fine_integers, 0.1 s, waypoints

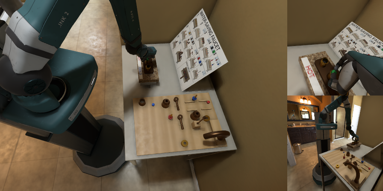R 293 443 114, -12 12 -98, 69 72 0, 4, tips 18 33 107, 18 59 108, 6 44 67. Base. Camera 408 -140 772, -10 46 -88, 97 26 2
29302,44313,11429,-11044,-27648,-1025,436,1793,3252,10654,1806,5945,10836,643,4429,6744,0,0,0

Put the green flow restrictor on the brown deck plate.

29295,44273,11447,-11094,-27618,-1036,1029,1792,2734,10779,1804,6405,10799,642,4442,6722,1,1,-1
